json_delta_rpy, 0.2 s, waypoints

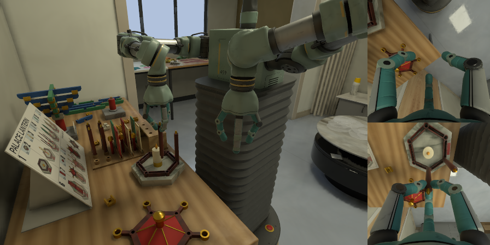R 454 -11 220, 0 -1 -100, -76 65 -1, 9, tips 0 -13 145, 10 6 146, -10 6 146. L 368 244 240, 0 0 -100, -92 39 0, 62, tips 0 39 147, 33 -20 147, -34 -19 147. Base. Camera 799 553 532, -57 -71 -41, -78 63 -2

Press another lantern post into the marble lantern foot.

{"right": {"position": {"x": -1.8, "y": 1.6, "z": -32.3}, "rotation": {"roll": 0.4, "pitch": 0.0, "yaw": 0.0}, "grip": 0.21, "thumb": {"thumb_x": 0.0, "thumb_y": 27.7, "thumb_z": -19.0}, "index": {"index_x": -33.2, "index_y": -20.1, "index_z": -31.3}, "middle": {"middle_x": 33.2, "middle_y": -20.0, "middle_z": -31.3}}, "left": {"position": {"x": 0.0, "y": -0.6, "z": 0.2}, "rotation": {"roll": 0.1, "pitch": 0.0, "yaw": 0.0}, "grip": 0.44, "thumb": {"thumb_x": 0.0, "thumb_y": 0.0, "thumb_z": 0.1}, "index": {"index_x": -0.4, "index_y": -0.2, "index_z": 0.3}, "middle": {"middle_x": -0.5, "middle_y": 0.4, "middle_z": 0.2}}}
